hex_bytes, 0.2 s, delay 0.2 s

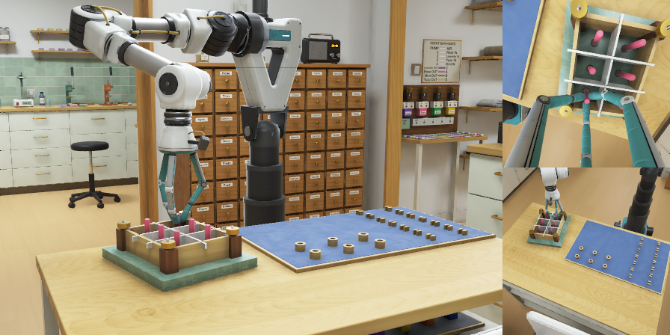R -162 305 1215, -2 100 -2, -95 -2 -32, 7, tips 0 -9 199, 9 6 199, -9 5 199. Base. Camera 1145, 0 16 99, 100 0 0

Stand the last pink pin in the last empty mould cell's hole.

800800800800800800EF08007DA7F68208157F77E18167F7800800800
